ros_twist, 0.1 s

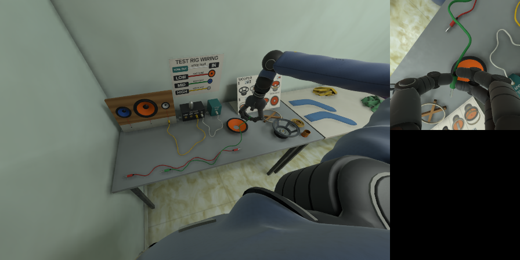R 552 -620 173, 2 0 -100, 87 50 1, 4, tips 0 -16 157, 15 11 159, -15 11 160. Base. Head -25 48. Camera 126 -43 766, 61 -28 -74, -42 -91 0

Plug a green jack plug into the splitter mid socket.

twist: {linear: {x: 0.143, y: 0.104, z: 0.092}, angular: {x: 0.02, y: 0.03, z: 0.63}}
gripper: {position: 0.000}
thumb: {thumb_x: 0.000, thumb_y: 0.000, thumb_z: 0.000}
index: {index_x: 0.000, index_y: 0.000, index_z: 0.000}
middle: {middle_x: 0.000, middle_y: 0.000, middle_z: 0.000}
cmd_vel: {linear: {x: 0.002, y: 0.001}, angular: {z: 0.01}}
head: {pan: 0.00, tilt: 0.00}
